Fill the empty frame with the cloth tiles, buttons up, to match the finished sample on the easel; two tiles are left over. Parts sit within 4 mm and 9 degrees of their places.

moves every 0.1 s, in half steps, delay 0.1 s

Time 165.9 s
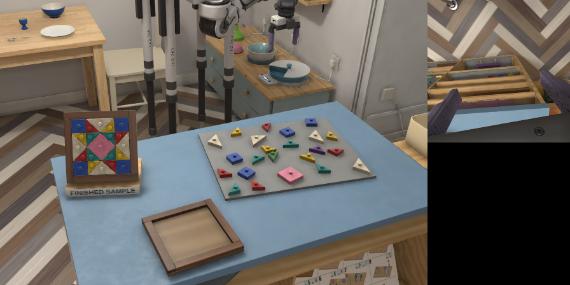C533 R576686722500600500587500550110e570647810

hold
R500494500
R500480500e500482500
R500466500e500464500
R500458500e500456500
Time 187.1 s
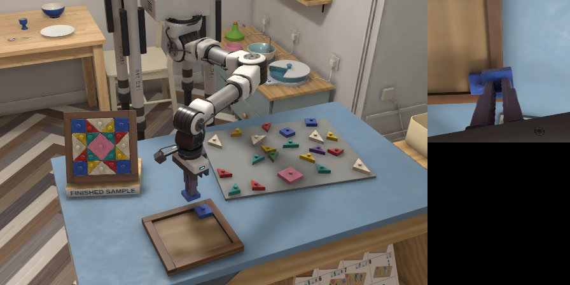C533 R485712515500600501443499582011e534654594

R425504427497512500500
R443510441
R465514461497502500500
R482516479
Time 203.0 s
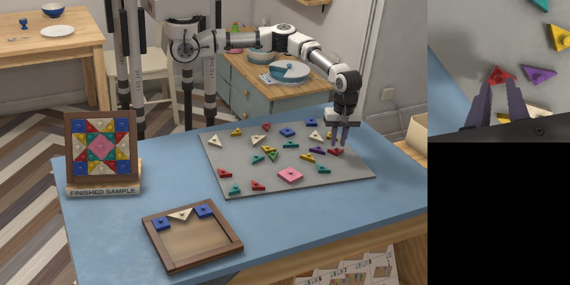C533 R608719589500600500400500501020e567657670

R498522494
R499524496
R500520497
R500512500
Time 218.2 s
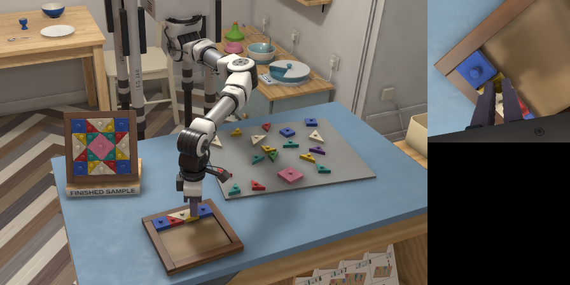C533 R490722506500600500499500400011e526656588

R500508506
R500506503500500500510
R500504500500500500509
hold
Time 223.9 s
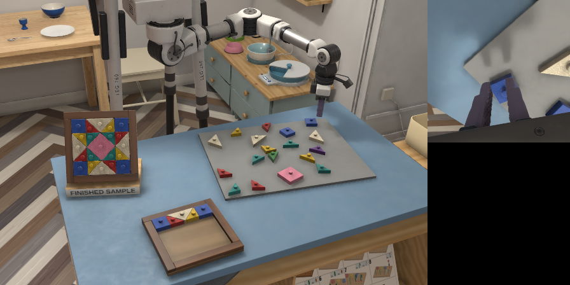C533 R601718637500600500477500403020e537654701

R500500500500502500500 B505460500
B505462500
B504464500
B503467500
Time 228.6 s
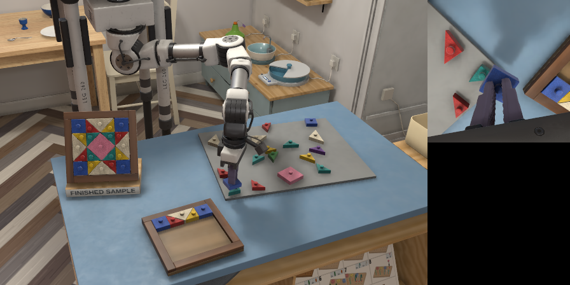C533 R516713527500600500468500405011e519650620

R433500389500504500500
R433500389499504498500
R434498388
R434500388499502498500
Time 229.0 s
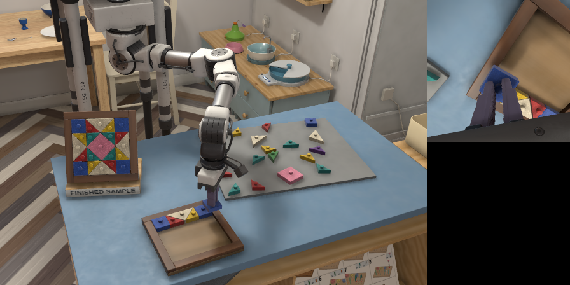C533 R501713503500600501466501406011e509651595

R436502389499504498500
R438504395
R449506412
R461508428
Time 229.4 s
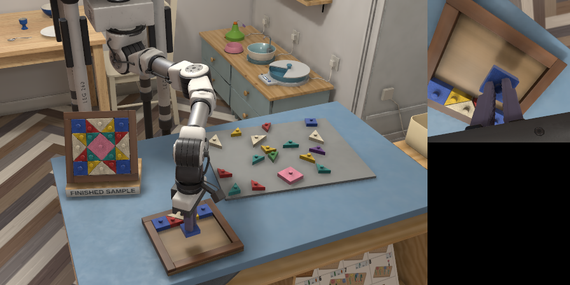C533 R486713479500600501464501407011e491654572

R476510452497500500500
R485514473
R497514487
R499512496
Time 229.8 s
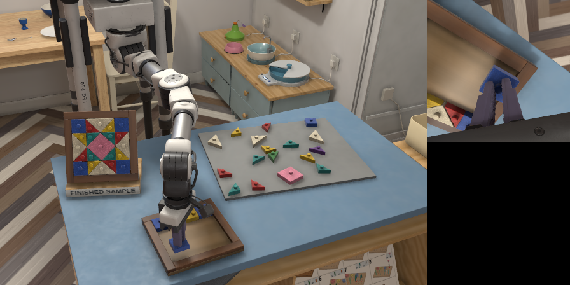C533 R481716470500600500464500407011e477657561

R500510500
R503506500
hold
hold
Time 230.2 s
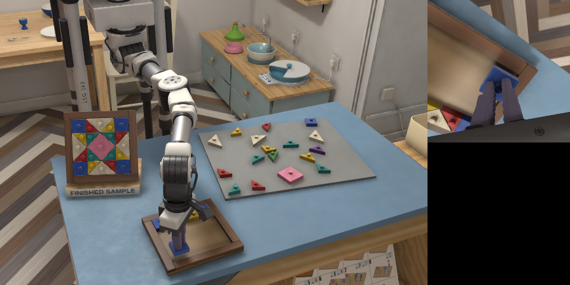C533 R481718470500600500464500407011e476658560

hold
R497506503
R493510504500502500500
R494512502
R497514500
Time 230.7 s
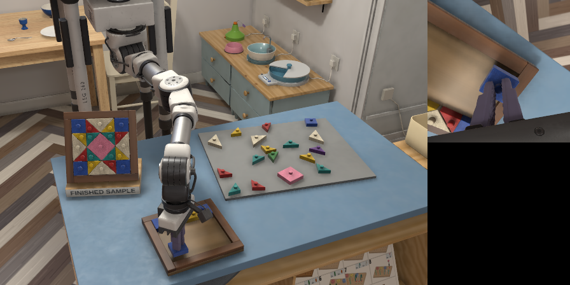C533 R480719470500600500463500407011e477658561

R500516500
R500516500
R499516496
R498514491
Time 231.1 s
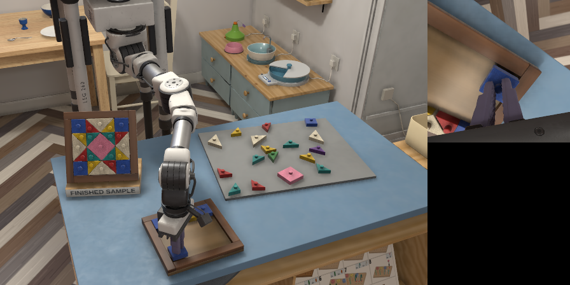C533 R480723470500600500463500407011e477660561

R498510494
R499506498500500500510
R499504498500500500509
hold
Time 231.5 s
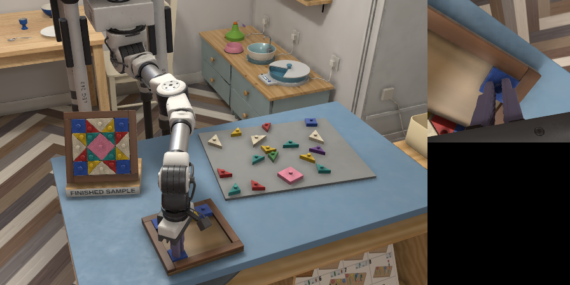C533 R480724469500600500463500407011e475661560

hold
hold
hold
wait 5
R501502502
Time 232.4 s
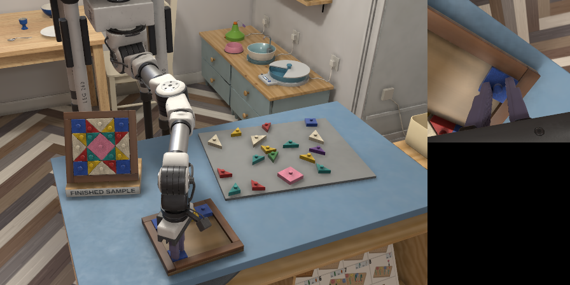C533 R480724469500600500463500407020e474662559

hold
hold
hold
R501482504
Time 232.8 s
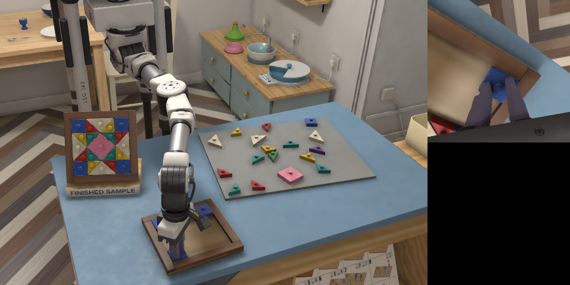C533 R480724469500600500463500407020e474662560

R505462512
R517456536
R529466562
R542478593
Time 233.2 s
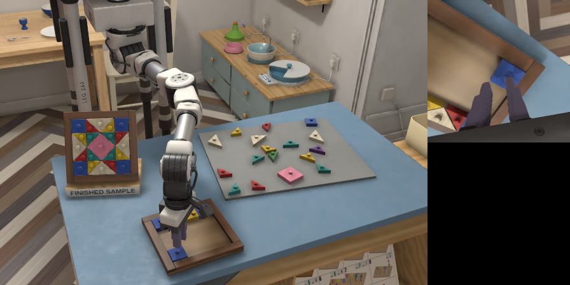C533 R482717475500600500463500407020e481657563

R550486615
R555492624501502502500
R556494625
R556498625501502502500
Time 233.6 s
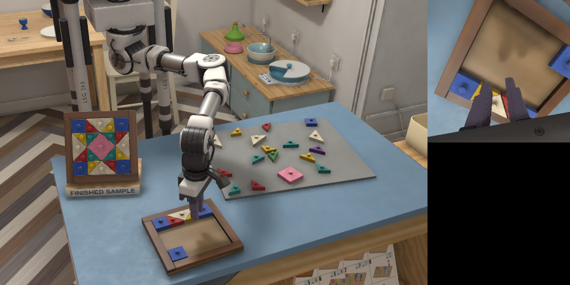C533 R493714499501600499462500407020e503652586

R556498625501502502500e560498624
R555498624501502502500e548498622
R555498624501502502500
R556500625501504502500
